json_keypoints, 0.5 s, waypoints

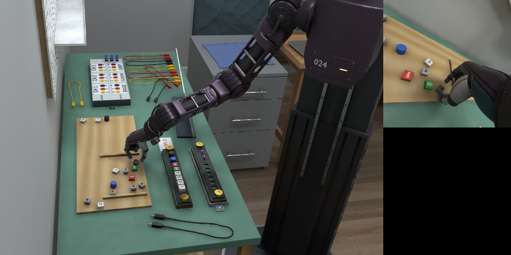R 337 -488 36, 0 0 -100, 26 -97 0, 17, tips 12 18 104, 13 60 105, 6 36 62, -8 34 55, -18 32 50. Base. Camera 1223 225 896, -73 -42 -54, -54 84 7
{"arm": {"points": [336.3, -488.8, 155.8, 331.8, -470.4, 35.9, 341.4, -506.1, 35.7], "thumb": [12.2, 18.3, 104.1], "index": [13.2, 59.6, 105.4], "middle": [5.6, 36.2, 62.1], "ring": [-8.3, 34.0, 55.2], "little": [-17.9, 32.3, 49.6]}, "base": [0.0, 0.0, 0.000]}

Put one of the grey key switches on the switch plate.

{"arm": {"points": [336.2, -488.3, 144.2, 331.8, -470.6, 24.3, 341.3, -505.2, 24.2], "thumb": [12.3, 20.3, 104.1], "index": [12.7, 57.1, 105.4], "middle": [5.6, 36.1, 62.2], "ring": [-8.4, 34.1, 55.1], "little": [-17.8, 32.3, 49.5]}}
